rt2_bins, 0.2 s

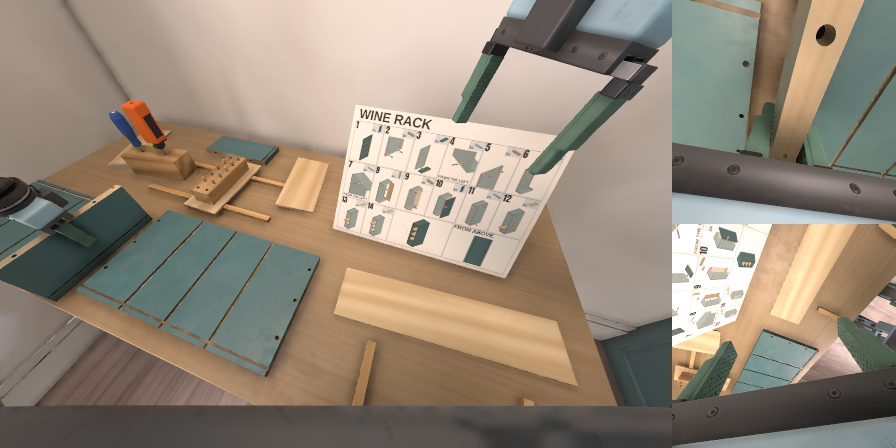R 462 -189 342, -6 17 -98, -94 -35 0, 108. L 509 567 72, 9 -3 -100, 33 94 0, 22. Base. Head 0 50. Camera 214 0 475, 64 0 -77, 0 -100 0

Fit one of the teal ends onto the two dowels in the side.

0 128 128 128 128 128 128 4 128 128 130 128 128 128 163 128 128 128 128 128
